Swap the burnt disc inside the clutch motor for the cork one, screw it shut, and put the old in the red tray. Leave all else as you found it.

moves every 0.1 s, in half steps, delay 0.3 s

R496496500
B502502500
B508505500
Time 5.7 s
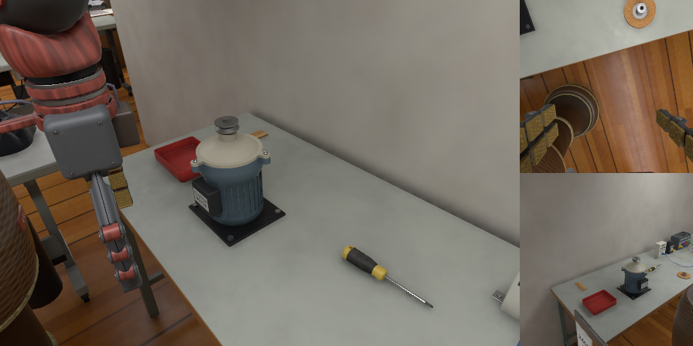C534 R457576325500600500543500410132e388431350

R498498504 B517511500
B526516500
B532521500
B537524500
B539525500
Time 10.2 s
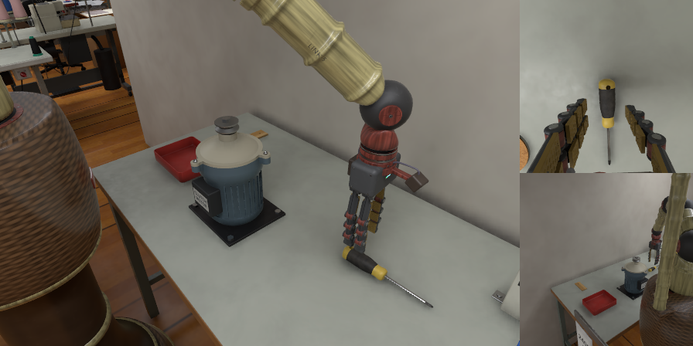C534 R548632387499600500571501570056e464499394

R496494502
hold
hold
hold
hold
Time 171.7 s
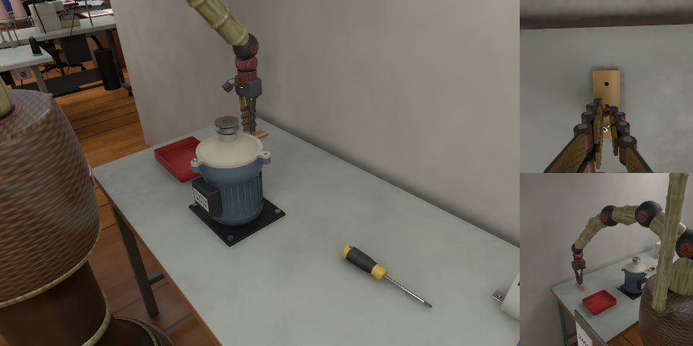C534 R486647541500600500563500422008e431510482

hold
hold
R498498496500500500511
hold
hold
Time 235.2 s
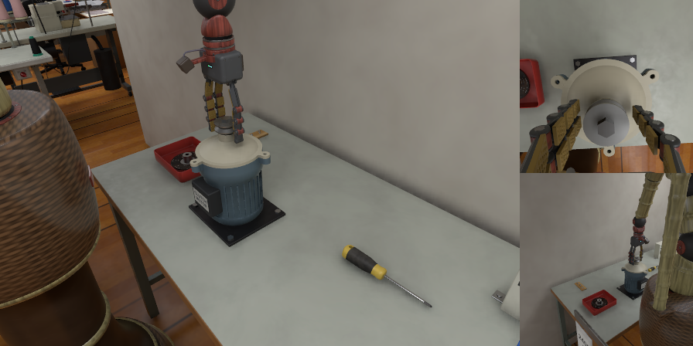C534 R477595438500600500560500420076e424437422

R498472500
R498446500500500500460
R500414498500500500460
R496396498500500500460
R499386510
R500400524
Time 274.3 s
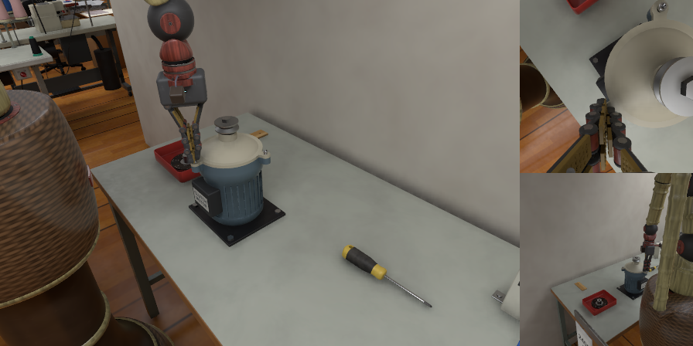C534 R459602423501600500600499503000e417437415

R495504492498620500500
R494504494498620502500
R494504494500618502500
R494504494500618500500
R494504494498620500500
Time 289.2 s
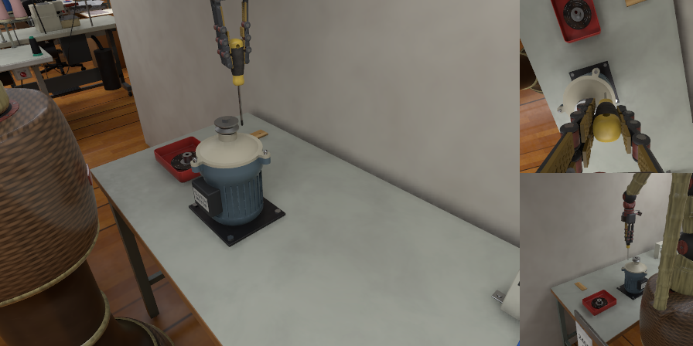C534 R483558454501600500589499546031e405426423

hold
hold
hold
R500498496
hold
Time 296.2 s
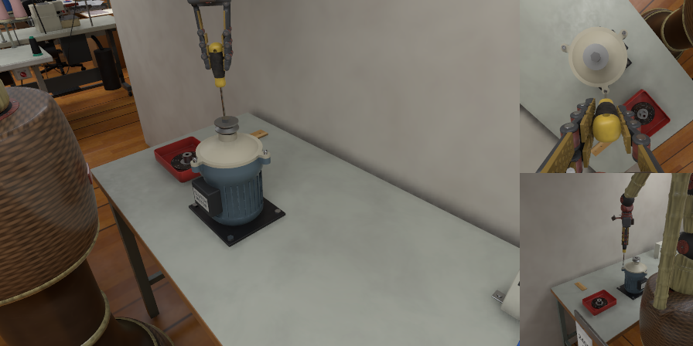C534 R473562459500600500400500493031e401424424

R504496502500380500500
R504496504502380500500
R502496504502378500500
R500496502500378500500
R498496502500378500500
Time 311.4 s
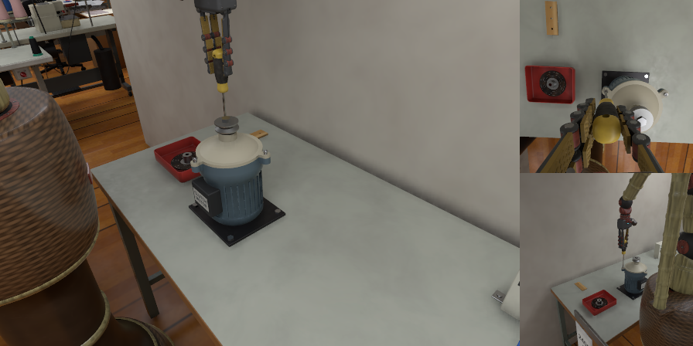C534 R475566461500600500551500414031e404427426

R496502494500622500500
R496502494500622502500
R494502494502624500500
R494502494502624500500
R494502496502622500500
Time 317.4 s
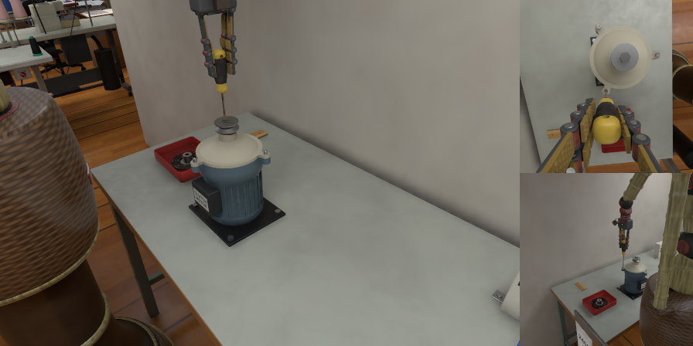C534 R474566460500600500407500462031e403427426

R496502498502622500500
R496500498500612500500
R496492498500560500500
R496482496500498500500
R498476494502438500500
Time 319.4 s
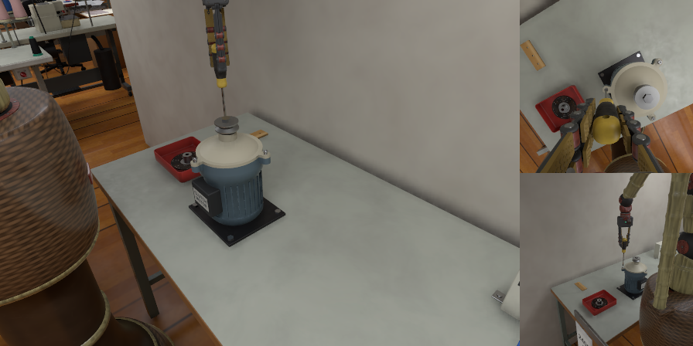C534 R475562461500600500542500409031e402426425

R496498500502378500500
R496498498502380500500
R496496498500380500500
R496496498500378500500
R496496496500378500500
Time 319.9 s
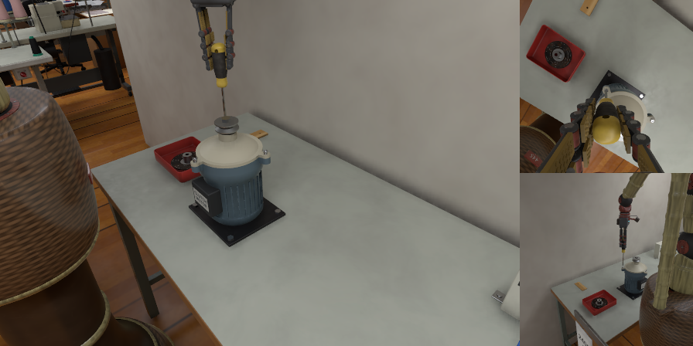C534 R474563462500600500599500484031e402426425

R494496496502386500500
R496496496502426500500
hold
hold
R500496498500500500500
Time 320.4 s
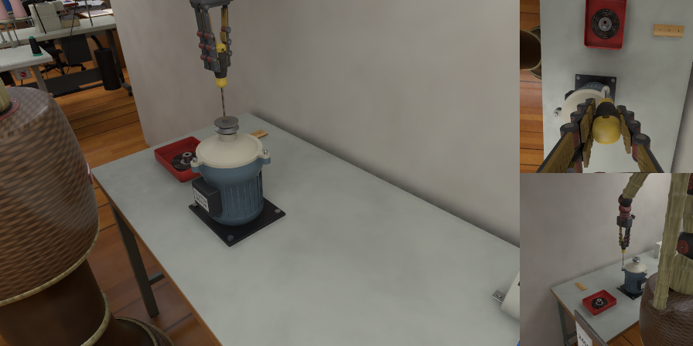C534 R473562462500600500563500578031e401426425

hold
R500496496
R502500494500502500500
R502512494500514500500
R500524496500532500500
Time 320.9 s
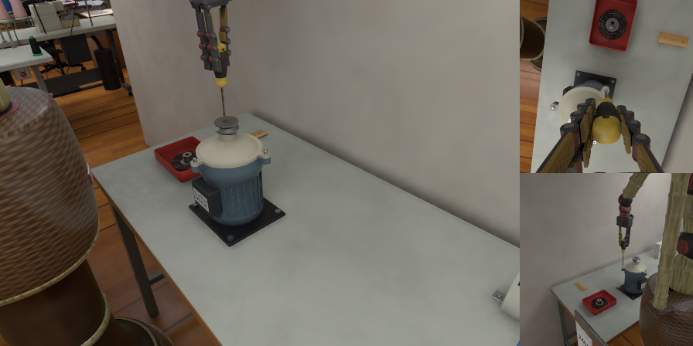C534 R473562462500600500561500579031e401426425

R500520496500566498500
R502506496500594498500
R500502496500610498500
R500502496500614500500
R500502496500616500500
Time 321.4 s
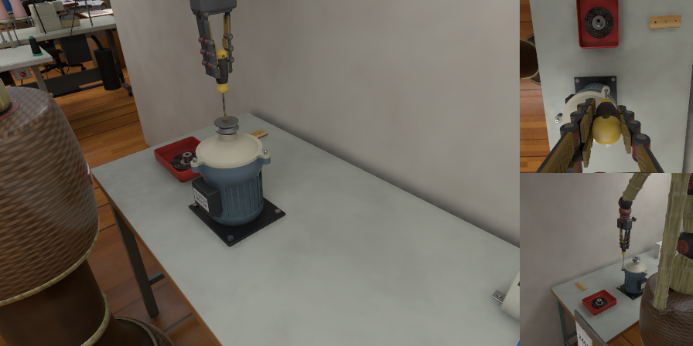C534 R474566461500600500588500547031e403427426

R500502494500616500500
R500502494500614500500
R498502494500614500500
R498502494500616500500
R498502494500616498500
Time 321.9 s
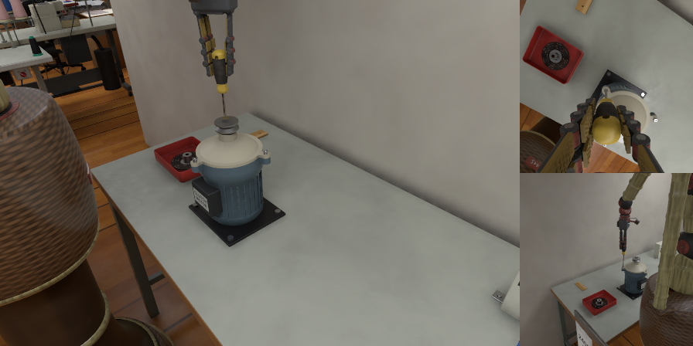C534 R474566461500600500587500450031e404428426

R498502494500614500500
R498502494500608500500
R498502496500572500500
R498502496500532498500
hold
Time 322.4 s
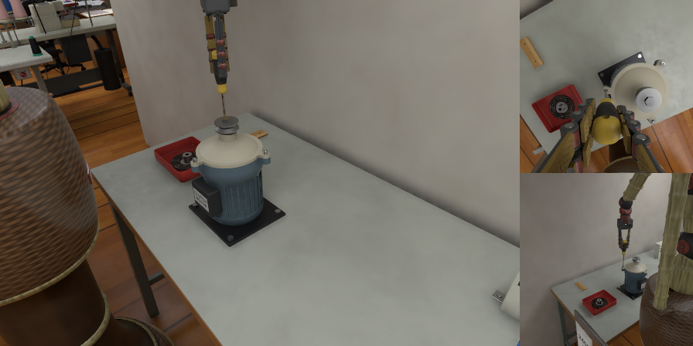C534 R475566460500600500507500400031e404428426

hold
R494486494502488500500
R487472491502468500500
R470462478500436500500
R455464467500408500500
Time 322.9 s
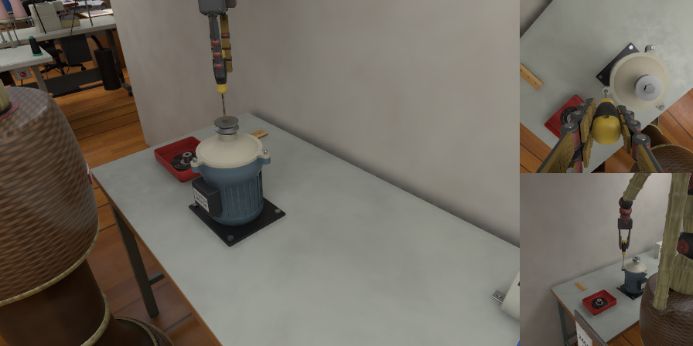C534 R475566460500600500495500400031e404427426

R449470458500392500500
R452476454500388502500
R462486447498388502500
R471494442498386500500
R473498438500386500500
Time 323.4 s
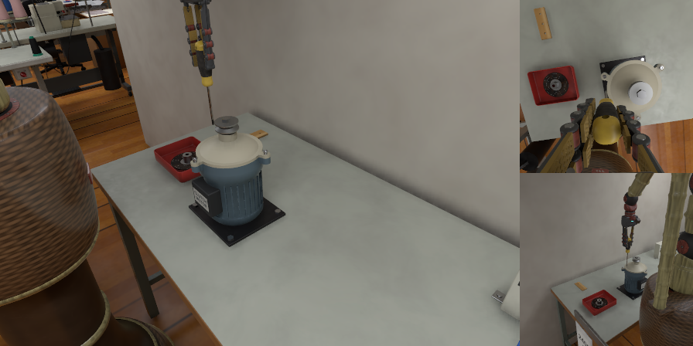C534 R464558453501600501568500427031e391421419

R473498438500386500500
R479498439498386500500
R488498445498386500500
R496498450498386500500
R502498454500386500500
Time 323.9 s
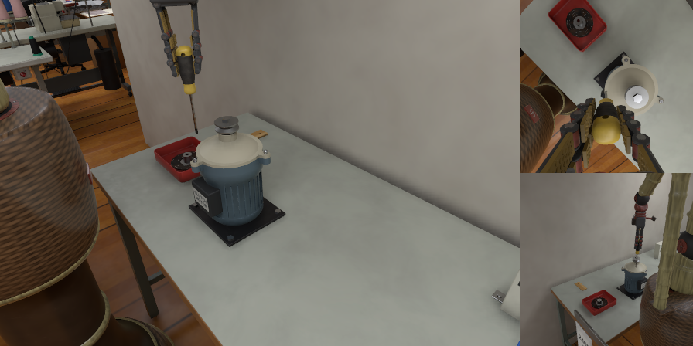C534 R458558439500600501600500509031e385419414

R504498456500388500500
R505500457500394500500
R501506466500416498500
R500510476500442498500
R499508488500470500500
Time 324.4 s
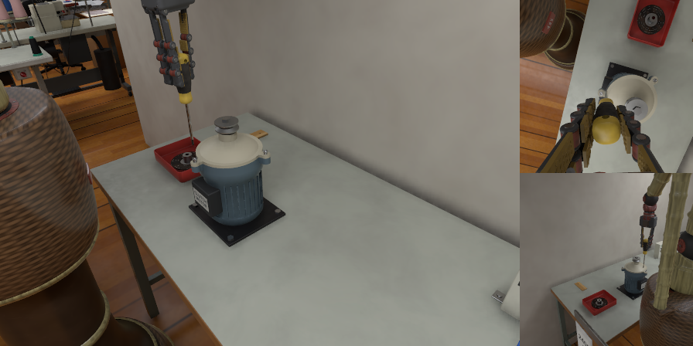C534 R458559426500600500539500592031e383418409

hold
hold
hold
hold
hold
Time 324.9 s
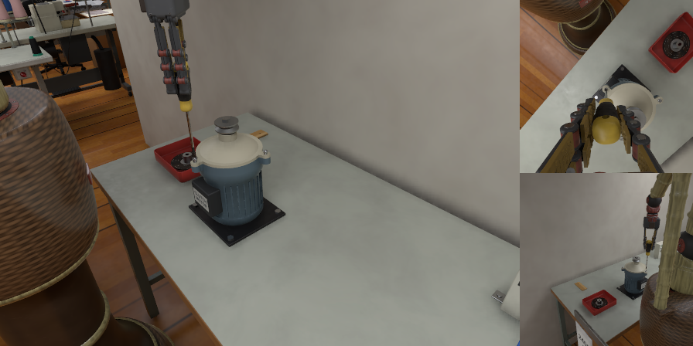C534 R459561423500600500512500599031e385419409

hold
R498496500
hold
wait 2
R496506498
R496514496
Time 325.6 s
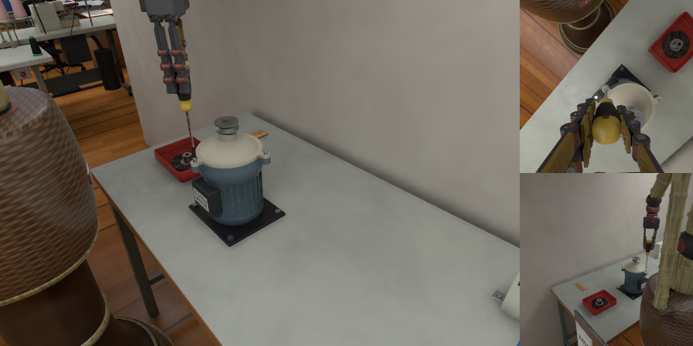C534 R459561424500600500513500599031e385419409

R496524496
R498524498500508498500
R498516500498546498500
R498504500500586500500
R498504500500610500500
R498504500502614502500
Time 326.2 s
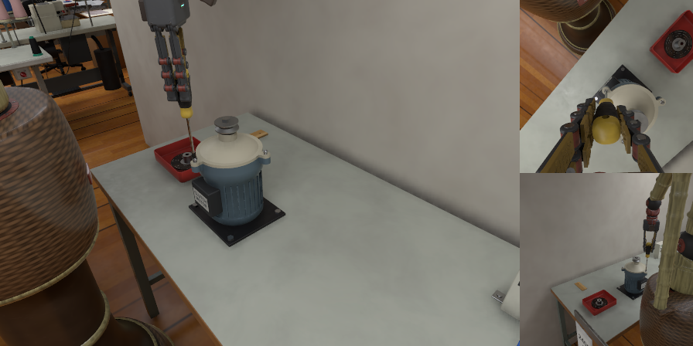C534 R459565423501600500518500598031e387420410

R500504500502614502500
R500504498502616500500
R500504498500616500500
R500504498500616500500
R500504496500616500500
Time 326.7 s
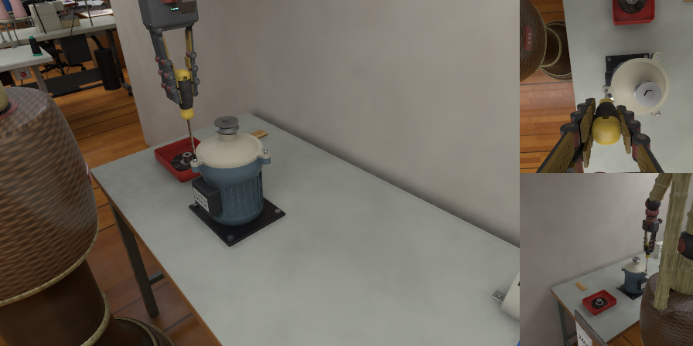C534 R459565424500600500590500543031e388420410

R498504496502616500500
R498504494502614498500
R498504496500614498500
R498504496500616500500
R498504496500616500500
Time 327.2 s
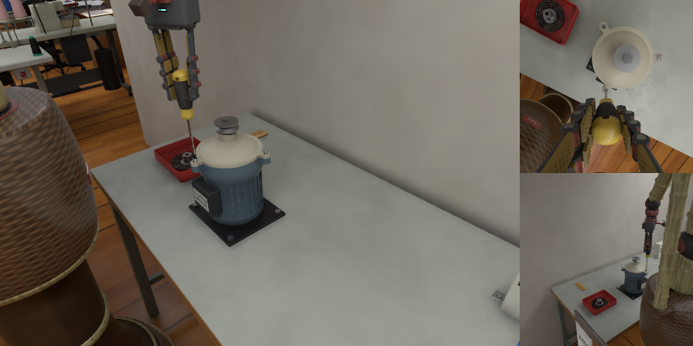C534 R459565423500600500584500446031e389420410

R498504494500616500500
R496504494500616498500
R496504494500616498500
R496504494500616498500
R496504496500616500500
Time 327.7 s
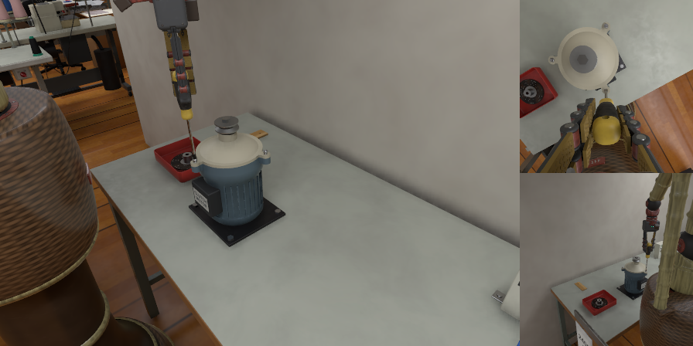C534 R459565423500600500509500400031e389420410

R496504496498614500500
R494504496498614500500
R494504496500616500500
R494504496500616500500
R494504498498616500500
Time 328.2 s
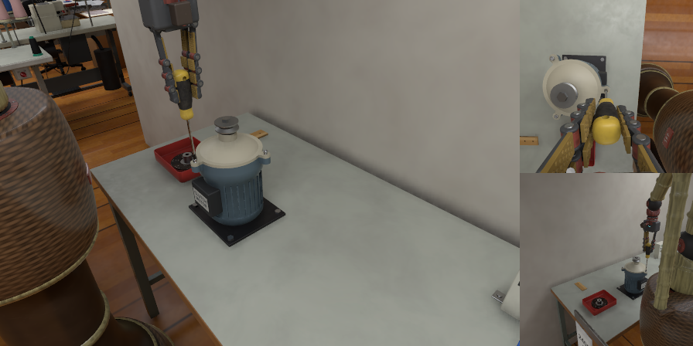C534 R459565423500600500415500448031e388420409

R494504500498616500500
R494504500498616500500
R496504500500614500500
R496504498500608500500
R496504498500570500500
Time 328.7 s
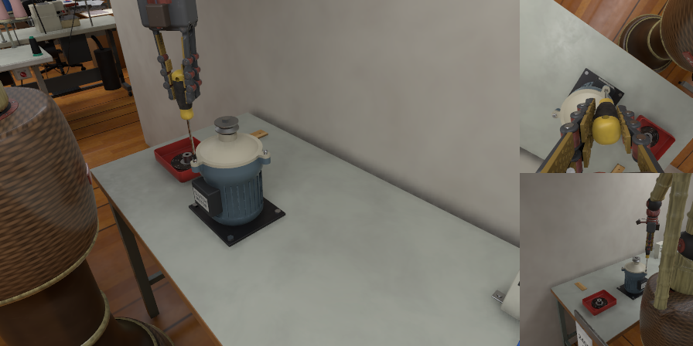C534 R458565423501600500411501546031e388420409

R496504498500530500500
hold
hold
R498494498500484500500
R498484498500464500500
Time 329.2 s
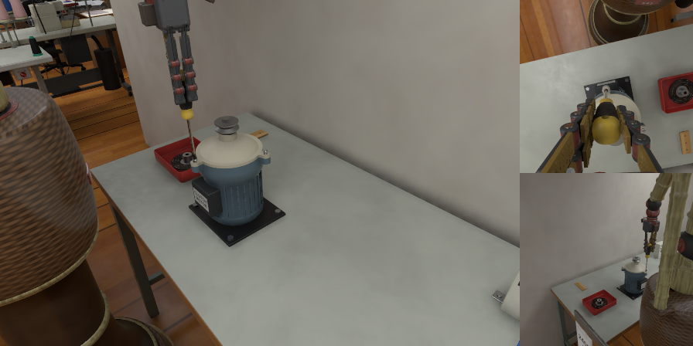C534 R458565423501600500454500589031e387420410

R498478496500430502500
R498478496500400502500
R498486496500384500500
R500494498500380500500
R500498498500380500500
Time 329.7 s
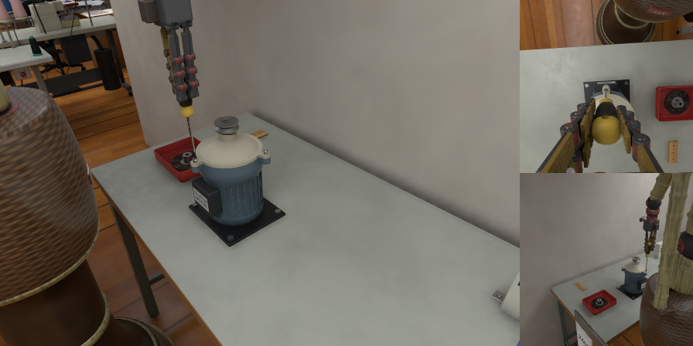C534 R458563423500600500426500567031e386419409

R502498498502378500500
R500496498502378500500
R500496498500378500500
R500496498500380500500
R500498498500380500500
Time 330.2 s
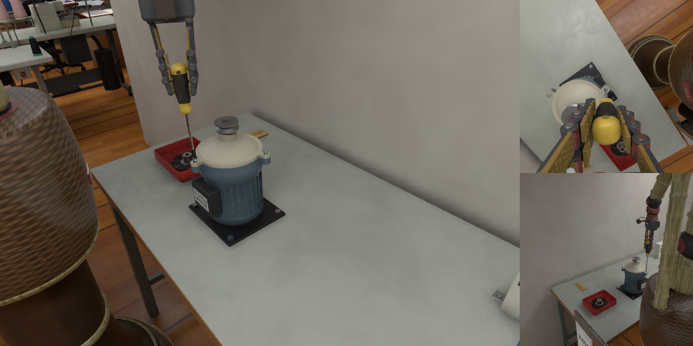C534 R459562423500600500405500468031e386419409

R500498500500378500500
R498496500500378500500
R498496500500378500500
R498496500500378500500
R498498500500378500500
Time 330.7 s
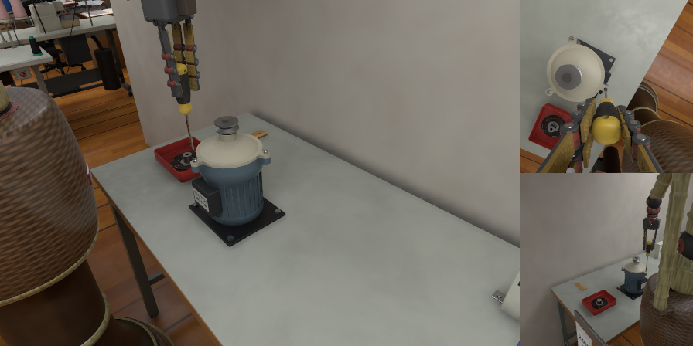C534 R459562423500600500483500401031e386419409

R498498500502380500500
R498498500502380500500
R498496500500378500500
R498496500500378500500
R496496500500378500500
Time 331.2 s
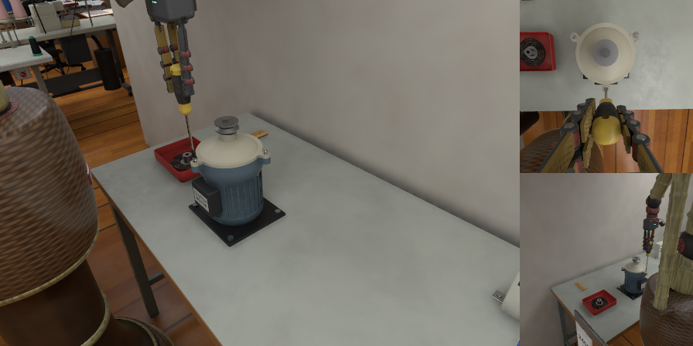C534 R459562423500600500579500438031e386419409

R496496498500378500500
R496496498500386500500
R498498498500428500500
R498498498502472500500
hold
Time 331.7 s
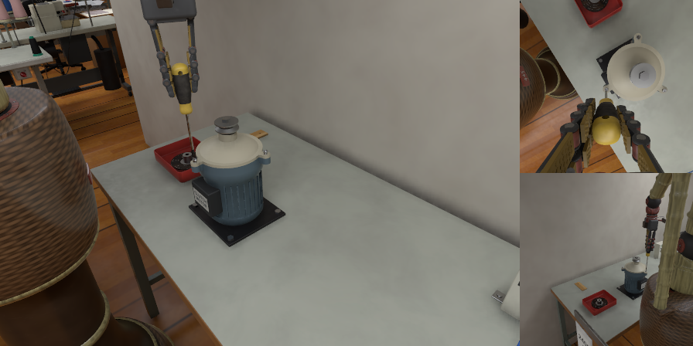C534 R459562423500600500592500540031e386419409

R498496498500498500500
hold
hold
R498512500500516500500
R498526500500536500500
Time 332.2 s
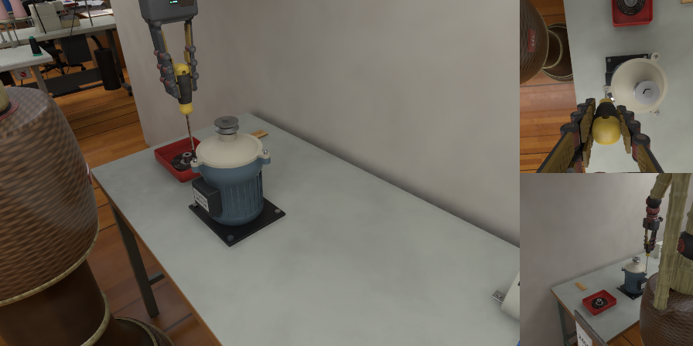C534 R459562423500600500580500560031e386419409

R498524500500570500500
R500510500500600498500
R500510498500618498500
R500510496500622498500
R500510496500622498500
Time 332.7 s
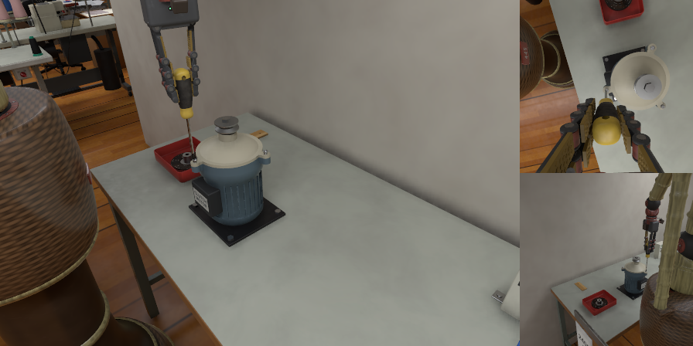C534 R459565424499600499596501529031e388420410

R498510496500622498500
R498510494500622498500
R498510494500622498500
R496510494500622498500
R496510494500622498500
